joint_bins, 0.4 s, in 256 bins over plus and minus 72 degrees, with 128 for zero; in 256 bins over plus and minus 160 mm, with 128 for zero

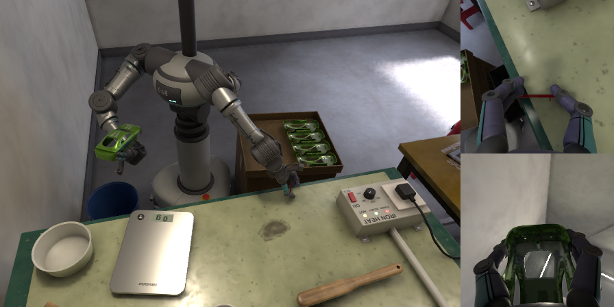R joints 68 11 72 82 111 -89 34, 424 15 813, 70 18 69, -25 97 0, 64, tips 0 -38 96, 8 37 97, -8 38 97. L joints 129 12 -59 94 9 -31 139, 214 535 773, -24 53 -82, 96 25 -12, 31, tips 0 21 96, 8 -21 97, -8 -21 96. Torso joints 104. Camera 819 663 1491, -62 -35 -70, -52 85 3

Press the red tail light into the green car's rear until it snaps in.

128 128 128 128 128 128 128 150 128 128 128 128 128 128 128 128 128 127 125 128 130 129 126 130 94 128 128 128 128 128 128 128 128 128 128
